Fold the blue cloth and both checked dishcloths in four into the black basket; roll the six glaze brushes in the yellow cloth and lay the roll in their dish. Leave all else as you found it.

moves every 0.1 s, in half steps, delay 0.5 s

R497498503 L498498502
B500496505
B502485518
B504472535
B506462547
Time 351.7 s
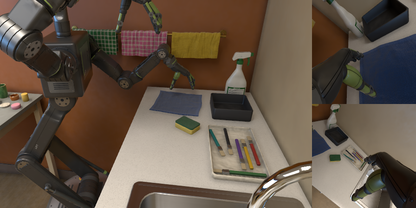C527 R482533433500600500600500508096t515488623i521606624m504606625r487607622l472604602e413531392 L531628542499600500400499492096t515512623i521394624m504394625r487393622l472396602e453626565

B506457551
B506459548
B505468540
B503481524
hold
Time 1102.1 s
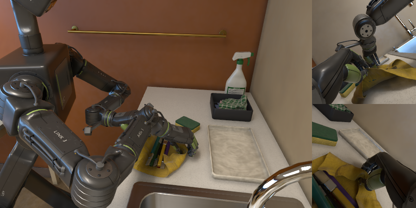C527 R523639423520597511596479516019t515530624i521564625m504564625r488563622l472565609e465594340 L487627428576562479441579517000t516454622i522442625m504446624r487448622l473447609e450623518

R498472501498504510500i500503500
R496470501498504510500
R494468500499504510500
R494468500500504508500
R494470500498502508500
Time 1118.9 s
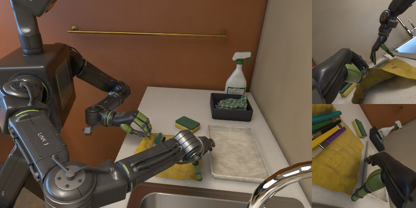C527 R536636403534593511522481596096t515488623i521604625m504606625r487607622l472605602e456589329 L487627428576562479441579517000t516454622i522442625m504446624r487448622l473447609e450624519

hold
hold
hold
hold
hold
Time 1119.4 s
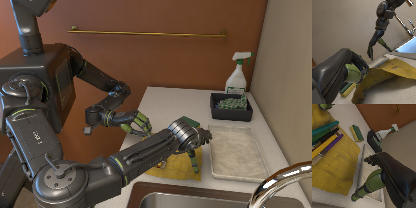C527 R531627403534593511521481596096t515488623i521604625m504606625r487607622l472605602e454586326 L487627428576562479441579517000t516454622i522442625m504446624r487448622l473447609e450624519

R497498503500498500500e502494500
R500498506 L499498504 B500500498
R503496511500498500500 L502498509500498500500 B499500496
R506498518 L505498514500496500500 B497500493
R509496523500496500500 L504496516500494498500 B496500490
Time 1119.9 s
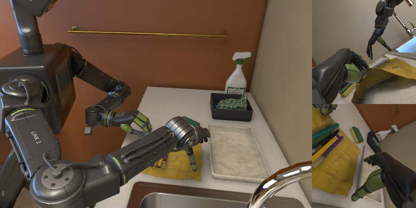C527 R530626403534593511522481596096t515488623i521604625m504606625r487607622l472605602e454586326 L487627428576562479441579517000t516454622i522442625m504446624r487448622l473447609e450624519

R510496527498494500500 L505496520500494498500 B496501486
R515496532500494500500 L509498523500494500500 B496501484
R518498539500492500500 L512498527500494500500 B495501482
R520498541500492500500 L512498529500492500500 B494500481
R520498543500492498500 L513498529500492500500 B493500480
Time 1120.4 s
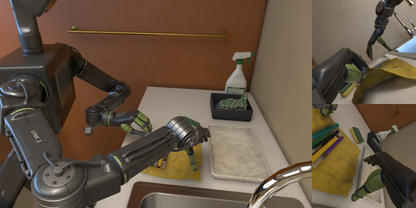C527 R531626404534593511521481596096t515488623i521604625m504606625r487607622l472605602e454585327 L488628428576562479440578517000t516454622i522442625m504446624r487448622l473447609e450623519

R521496542500492498500 L513498529500490500500e501492516 B493501479
R521496544500492500500 L513496531498490500500 B493501478
R521496548500492500500 L513498532500492500500 B494501477
R520498547500490500500 L514498532500492500500 B494501478
R521498543500492500500 L515498530500492500500 B494501479
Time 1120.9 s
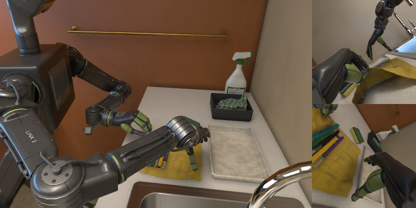C527 R531626404533594511521481596096t515488623i521604625m504606625r487607622l472605602e452587330 L488627429576562479441579517000t516454622i522442625m504446624r487448622l473447609e451623518

R518498540500492498500 L512498527500492500500 B494500481
R515498535500492498500e528496532 L510498525500492498500 B494500482
R514498531500494500500 L509498523500492498500 B495501484
R513496527500496500500 L507498518500494500500e504492510 B496501486
R511498524500496500500 L507498516500496500500 B497500489
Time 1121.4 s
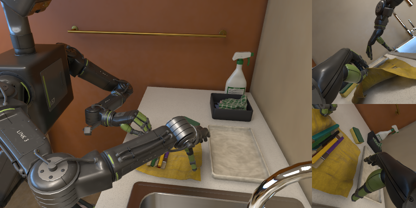C527 R530626404533594511521481596096t515488623i521604625m504606625r487607622l472605602e448588335 L487627428576562479441579517000t516454622i522442625m504446624r487448622l473447609e453622518

R508498518 L506498512 B498500492
R504498510 L502498508500498500500 B498500495
hold
hold
hold
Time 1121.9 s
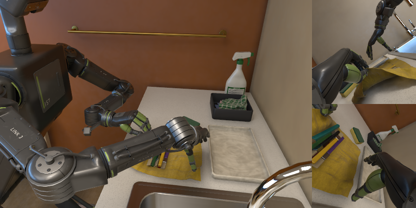C527 R530626403534593511521481596096t515488623i521604625m504606625r487607622l472605602e445588339 L487627428576562479441579517000t516454622i522442625m504446624r487448622l473447609e455621517

hold
R482494496504508504500t500508502i500496501m500495500r500495500l500496502 L498498502500502500500
R466488490508518506500t500515502i500488501m500488500r500488500l500491505 L498498502498506500500
R460488488510520508500t500514501m500488500 L498496502498508502500
R460488490512520508500i500492499m500488500r500490499l500494503 L498496502498508502500
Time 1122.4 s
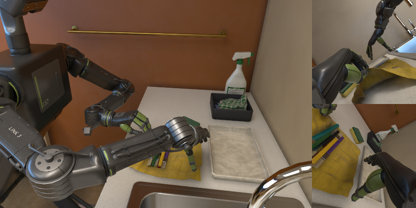C527 R530626403534593511522481596096t515488623i521604625m504606625r487607622l472605602e444588340 L487627428576562479441579517000t516454622i522442625m504446624r487448622l473447609e455620517

R464490492512520508500i500493499m500488500r500489500l501491503 L498498502498506502500
R464492494510520508500i500490499m500488500r500488500l501489503 L498498502498506502500
R464492498510520508500t500502498i500491500m500495500r500495500 L500498504496508500500
R462490500510520508500t500508499i500495500m500496500r500495500l500494500 L498498504496508500500
R462492500510520510500t500503500e474486476 L498498502498508502500
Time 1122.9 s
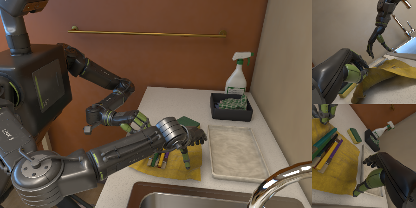C527 R526625402532594512530478593083t515497625i521594627m504598625r487598622l472599605e440588334 L487628428575562476441579518000t516454622i522442625m504446624r487448622l473447609e455619519

R462494500510520510500t500510500i500493500m500495500e474488478 L498498502498506502500
R464494502510520508500t500503500i500498500m500499500e476494482 L498498502498506500500
R464496504512520508500t500511499i500495499m500497499r500499500l500499500e476492482 L498498502498508500500
R464498506512520506500t500501500i500503500m500501500e476498484 L500498504498506502500
R462498508512520504500 L500496502498506502500
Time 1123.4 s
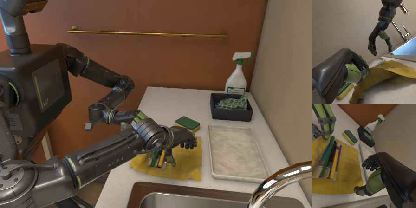C527 R515623400527595517551471581059t515507624i521581625m504582625r487584622l473584610e431586326 L487627428572562469441578520000t516454622i522442625m504446624r487448622l473447609e455618524

R460498510514520502500 L498496502498506500500
R458500514516518500500i500501500 L498498502500506500500
R458500518516518500500 L498498502500506502500
R458500520516520500500 L498498502498504502500
R460500522516520498500 L500498502498504502500
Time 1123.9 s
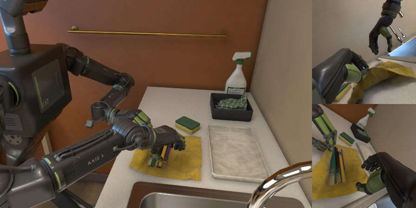C527 R505622400523595522568468566044t515517624i521576625m504578625r487581622l473582609e424584320 L487628429569563464441578523000t516454622i522442625m504446624r487448622l473447609e454615527

R460502522516518498500 L500498502498504500500
R462502522514518500500 L498498502498506500500
R466502522514518500500 L498498502500506502500
R470504522516518498500 L498498504500504502500
R472508520514520498500 L500498504498504500500
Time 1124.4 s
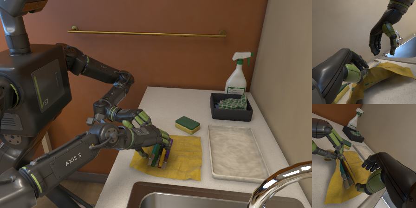C527 R494623404527591531578460548049t515515624i521579625m504580625r487580622l473582609e416590317 L487627428566563459441577525000t516454622i522443625m504446624r487448622l473447609e454614530

R474518522510518496500
R480526522504514492500
R492534518502510490500
R504534512502506492500e492534518
R506522506500502496500 L498498500
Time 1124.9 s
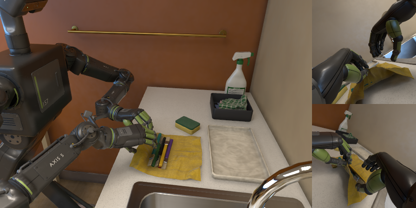C527 R484624410534586539585454527049t515515624i521579625m504580625r487580622l473582609e410600318 L487627429563564456442576527000t516454622i522443625m504446624r487448622l473447609e453612533

hold
hold
hold
hold
hold
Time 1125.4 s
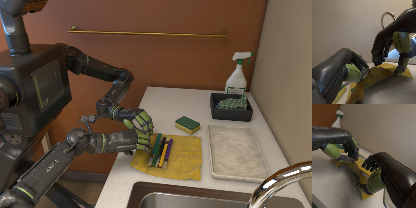C527 R482631415544581539584448514049t515515624i521579625m504580625r487580622l473582609e407613323 L487627429563563455442577527000t516454622i522443625m504446624r487448622l473447609e453612534

R498496500 L498498500
R500496498
hold
hold
R498498502
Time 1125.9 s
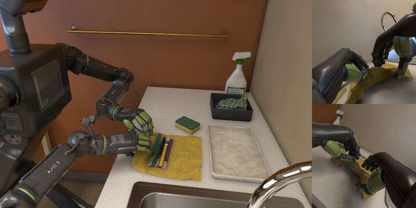C527 R482632415544581539584447514049t515515624i521579625m504580625r487580622l473582609e407614323 L487627429563563455442577527000t516454622i522443625m504446624r487448622l473447609e453612533

hold
R500504504500500498500
R502508506502500494500
R506508504502500494500
R510506502500500496500i500499500m500499500r500499500
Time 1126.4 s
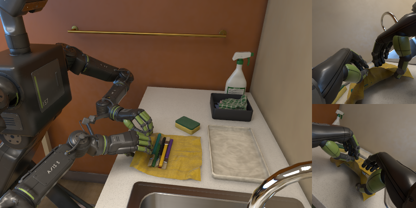C527 R482632415544581539584447514049t515515624i521579625m504580625r487580622l473582609e407613323 L487628428563563455442577527000t516454622i522443625m504446624r487448622l473447609e453612533

R512502502
R512500500t500501500r500496500l500496500
R512498498i500499500m500499500r500499500l500499500
R512496498r500496500l500496500
R510494496t500507499i500496499m500498499r500495500l500496500
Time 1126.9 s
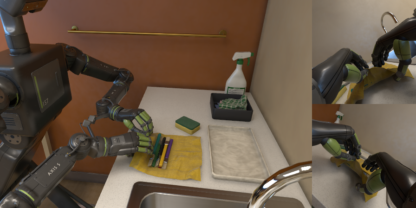C527 R483633416547579539582445514049t515515624i521579625m504580625r487580622l473582609e406615324 L487628428563563455442577527000t516454622i522443625m504446624r487448622l473447609e453612533

R506492494t500504500i500496500m500496500r500497500l500498500
R502490492t500507499i500496500m500498500r500497500l500497500
R500488490500500502500t500502500i500497500m500496500r500499500l500499500
R500486490500500504500t500504500m500499500r500496500l500496500
R498488492500500506500t500512498i500494499m500496499l500496500
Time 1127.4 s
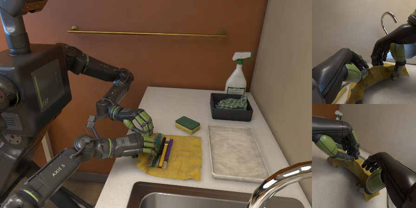C527 R487634415547579539582444514047t515516624i521578625m504578625r487578622l473579609e408616325 L487628428563563455442577527000t516454622i522443625m504446624r487448622l473447609e453612533

R496492496t500503500i500498500m500499500r500496500l500496500
Rt499495501i500501501r500502500l500502500
Ri500503501
hold
hold
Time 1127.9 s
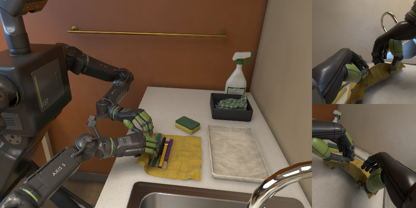C527 R488632413546580539583445514035t516522624i521573625m504574625r487572622l473574609e409613323 L487627428563563455442577527000t516454622i522443625m504446624r487448622l473447609e453612533

hold
hold
R498498500498500500500t501503500i500497500m500498500r500497500l500497500
R496496498496502498500t501505499m500499500r500494500l500495500
R496496498496502498500t501512498i500494499m500498500l500495500
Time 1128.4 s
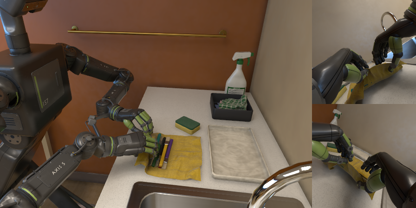C527 R488631412545580539584447514036t514522625i521572626m504573625r487572622l472574609e409611323 L487628428563563455442577527000t516454622i522443625m504446624r487448622l473447609e453612533

R496496500t500505500i500495500m500496500r500496500l500496500
R496494500498500500500m500496500
R496494500498502500500t500501501i500496500m500495500r500497500l500496500
R494496500498502500500m500496500l500497500
R494496500t500504500i500496500m500496500r500496500l500496500
R496496500498502500500m500495500
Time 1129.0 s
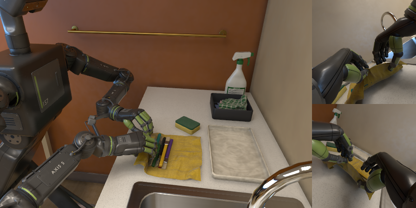C527 R488631412546581537583447514030t515525624i521570626m504572625r487568622l472571609e409611323 L487628428563563455442577527000t516454622i522443625m504446624r487448622l473447609e453612533

R496496500t500504499i500498500m500499500r500495500l500496500
R496496500498500498500t501511497i500494498m500498499r500495500l500495500
R494498498496500498500t500504500i500495500m500495500
Rm500496500
R496500500498502500500t499499502i500498501m500496501r500494500l500495500
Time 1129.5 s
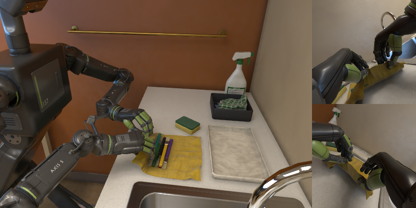C527 R487630411546581536584447514017t515531624i521563625m504564625r487563622l472565609e409611322 L487628428563563455442577527000t516454622i522443625m504446624r487448622l473447609e453612533

R496500500t499502500i500495500m500496500l500495500
R496500500498502500500t500504500i500495500m500495500r500494499l501495500
Rt500505500i500494500m500495500r500494499l501495500
Ri500494499m500495500l500495500
Rt500507499i500494498m500495500
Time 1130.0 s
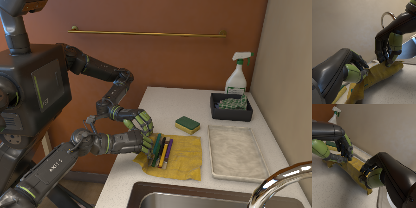C527 R486630411547582533583446514004t516538624i521557625m504559625r487557622l472559609e409611322 L487627428563563455442577527000t516454622i522443625m504446624r487448622l473447609e453612533

Rt500508499m500495500
Rt501509497i499493498m500498499
Rt502518493i498488496m501496497
Rt503526489i497484494m501493496
Rt503527488i498484493
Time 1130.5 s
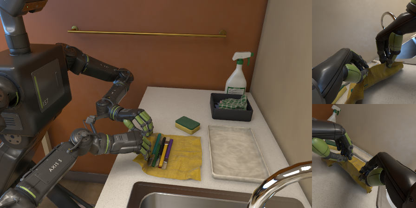C527 R486630410547582532583447514000t515539625i522553626m504552625r487548621l472551609e409612323 L487628428563563455442577527000t516454622i522443625m504446624r487448622l473447609e453612533

hold
hold
R500494500498500502500
R502490500498500504500
R502488500496502504500
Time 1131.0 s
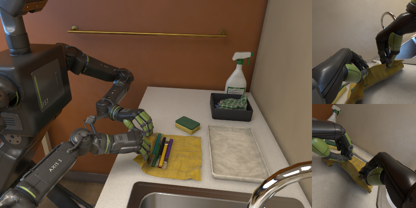C527 R486630411547582532583447514000t514540625i520551626m504550626r487547621l472549609e409612323 L487628428563563455442577527000t516454622i522443625m504446624r487448622l473447609e453612533

R504488498496502504500
R504488498498502504500e518484498
R506486498498502504500e516482496
R502490498e508490498
Re502498500
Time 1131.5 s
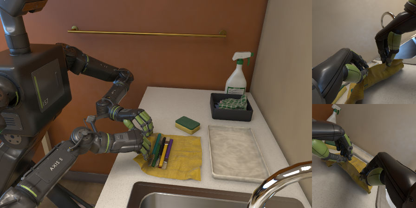C527 R486629410546583531584448514000t513540625i517551625m504549625r487547621l472549609e410611323 L487628428563563455442577527000t516454622i522443625m504446624r487448622l473447609e453612533

hold
L496496500
hold
hold
hold
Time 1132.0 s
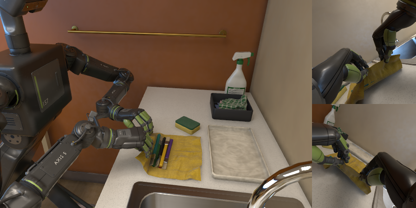C527 R488627410544585528586451514000t513540625i517551625m504549625r487547621l472549609e414607323 L487627428563563455442577527000t516454622i522443625m504446624r487448622l473447609e453612533

L500494500t501487495i498511496l500499500
L502490500502502500500t500497499i499506498m500499500r500496500l499496500
L504490498t499508502i499499499m500495501r500492500l500494500e510486500
L506494498500500500500t499514503i500496500m500493502r500490500l499491500
L508500500t499517502i500493500m500490501r500491500l500491500
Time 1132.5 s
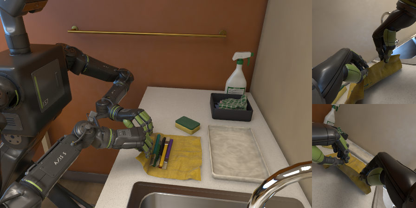C527 R488627409544586528586451514000t513540625i517551625m504549625r487547621l472549609e414608323 L487627428563563455442577527000t516454622i522443625m504446624r487448622l473447609e453612533

L510502500t500510501m500494500l500493500
L510504502500500502500t500507500i500494500m500494500r500494500l500493500
L510504504502500504500t500504500i500495500m500496500r500495500l500494500
L510504508502500504500t500504500i500496500m500496500r500495500l500495500
L508504510502500504500
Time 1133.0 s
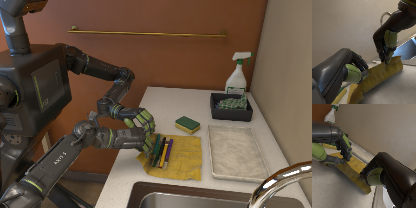C527 R488627410544586528586451514000t513540625i517551625m504549625r487547621l472549609e414608323 L488626428562564455442576528005t515461623i521441625m504441625r487441622l472440609e455610533

L506502512
L504500512502500504500
L502498514
L502498514500500504500
L502498514500498504500
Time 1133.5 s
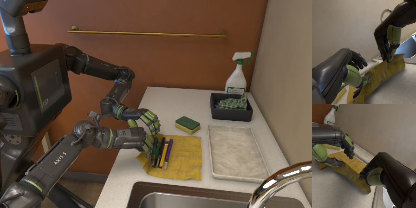C527 R488627409544586528586451514000t513540625i517551625m504549625r487547621l472549609e414608323 L491627428561565455441575529026t515473624i521432625m504432625r487432622l472430609e455609534

L502498514502498504500
L502500514e500486510
L502500514500500504500
L502500514500500504500
L502498512502498504500
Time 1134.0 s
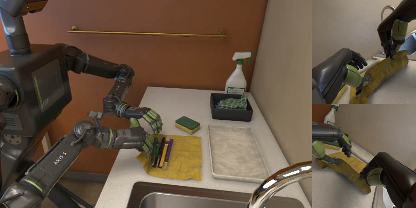C527 R488627410544585528586451514000t513540625i517551625m504549625r487547621l472549609e414608323 L493629432558568456437572530029t515475624i521431625m504431625r487430622l472428609e454607537

L502498512502498504500
L502498514
L502498514500500504500
L502498514
L504498514502500504500
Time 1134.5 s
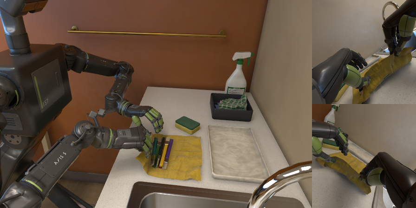C527 R488627410544586528586451514000t513540625i517551625m504549625r487547621l472549609e414608323 L494629436556571457435570530030t515475624i521431625m504431625r487430622l472428609e453604540

L502500512502498504500
L502500514500498504500
L502500514500500504500
hold
hold
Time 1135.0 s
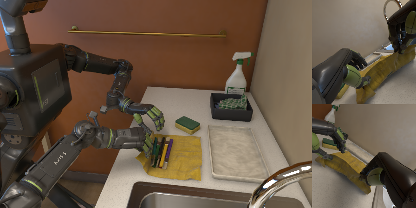C527 R488627410544586528586451514000t513540625i517551625m504549625r487547621l472549609e414608323 L495629439554573458432567530030t515475624i521431625m504431625r487430622l472428609e452602543

hold
hold
hold
L498500502502498502500t500497500i500501500r500506500l500506500
L496502502502496504500t501491498i499504499m500502499
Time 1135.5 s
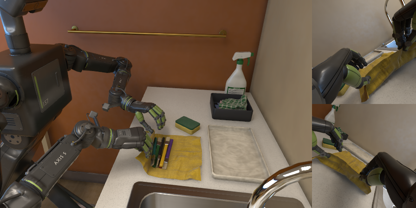C527 R488627410544586528586451514000t513540625i517551625m504549625r487547621l472549609e414608323 L496629442552575459429564530030t515475624i521431625m504431625r487430622l472428609e450600546

L496502502502498504500t500497500i500501500m500501500
L496502502502498504500t500492498i500504499m500503499r500502500l500502500
L496500502502498504500t499500501i500503501m500504501
L496500502502498504500t500499501r500503500l500503500
L496502502502498506500t500500501i500503500m500504500
L496502502502498506500t500497500i500506500m500505500r500504500l500504500
L496500502502498504500t500497500m500505500
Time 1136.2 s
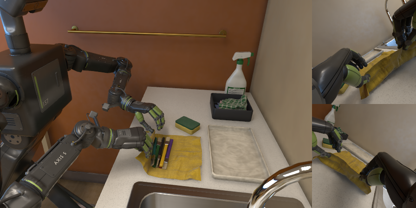C527 R488627410544586528586451514000t513540625i517551625m504549625r487547621l472549609e414608323 L495630443550577461427562529022t516470623i521433625m504432625r487436622l472434609e451600545

L496500502502498504500t500497500i500501500m500501500r500504500l500504500
L496502502502498504500t501489497i500505498m500502499r500505500l500504500
L496502502502498504500t500496500i500506500m500505500r500506500l500505500e508490496
L496500502502498506500t500498500i500504500m500504500r500506500l500505500e508490496
L498500500502498506500t499500501i500504500m500504500r500506500l500505500
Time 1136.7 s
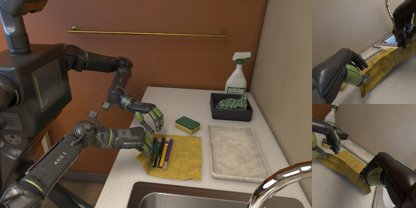C527 R488627410544586528586451514000t513540625i517551625m504549625r487547621l472549609e414608323 L495631443547580463424558529014t515467624i521438625m504438625r487439622l472437609e451600545

Lt500498501i500505500m500505500r500506500l500505500
Lt500497500l500505500
L498498502t500495500i500507499m500505500l500504500
Lt500493499m500505500
Li500504499
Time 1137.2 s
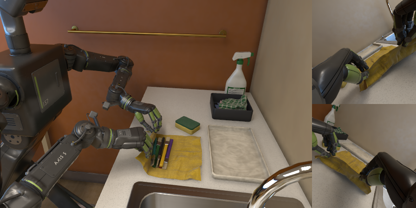C527 R488627410544586528586451514000t513540625i517551625m504549625r487547621l472549609e414608323 L494632444544583466421554528001t515461624i521445625m504443625r487447622l472444609e453598544

Lt501487496i499509497m500503498
L500494500t502478491i498514494m501505496
L502488500502500502500t503473488i497517493m501507496
L504486500502500504500
L504488498502500506500
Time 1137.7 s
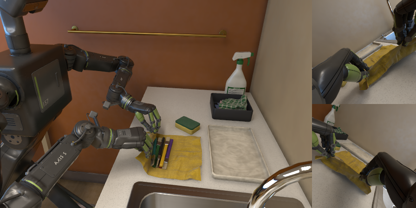C527 R488627410544586528586451514000t513540625i517551625m504549625r487547621l472549609e414608323 L494632444543584466420553528000t515461626i522448626m504449626r487453622l472451609e453598544

L504488498i494511495
L502488500502500504500
L500492500
hold
hold
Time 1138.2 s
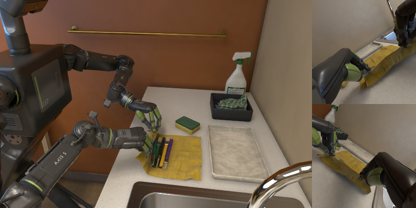C527 R488627410544586528586451514000t513540625i517551625m504549625r487547621l472549609e414608323 L495631444542584467419552529000t514457624i525451625m504449625r487453622l472451609e454597544

hold
R502496500500500502500 L498496502
R506494500498502502500 L500492502500500502500
R508494500496504502500 L502492502
R508494500496504504500 L502492502500500502500
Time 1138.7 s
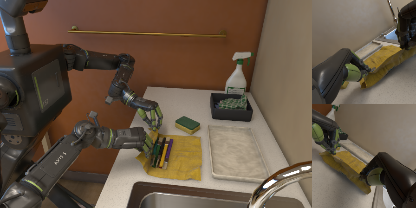C527 R488627410544586528586451514000t513540625i517551625m504549625r487547621l472549609e414608323 L496629443539586468417548529000t514456624i526454624m504449626r487453622l472451609e455595543

R508494500498504502500 L502494502
R506494500498504502500 L502492502500500502500
R506494498498504504500 L502492502502500502500
R508492498498504504500 L504492502502500504500
R508494500500502504500 L504492500
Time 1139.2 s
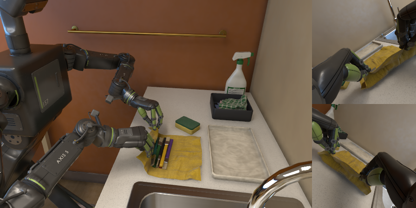C527 R489626409543586526587453514000t513540625i517551625m504549625r487547621l472549609e416607323 L496628444538587468417547529000t514456624i526454624m504449626r487453622l472451609e455594543

R508494500500502504500 L504492500502500504500
R508494498498502504500 L504494500502500504500
R506494498498502504500 L506492500502500504500
R506496500500502504500 L506494498502500504500
R508496500500504504500 L506496498502500504500
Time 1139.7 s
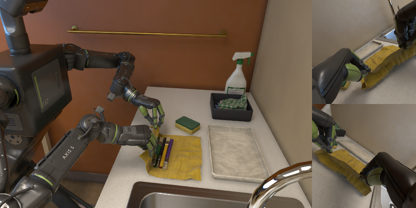C527 R492625409541588523589456511000t513540625i517551625m504549625r487547621l472549609e419607325 L497627444536588469416545530000t514456624i526454624m504449626r487453622l472451609e456592543

R508496498500502504500 L506496500500500504500
R508496500500502504500 L506494500500500504500e504486498
R508496500500502506500 L508496500502500504500
R508496498 L508498498502500504500
R508498498498500504500 L506498498502500504500
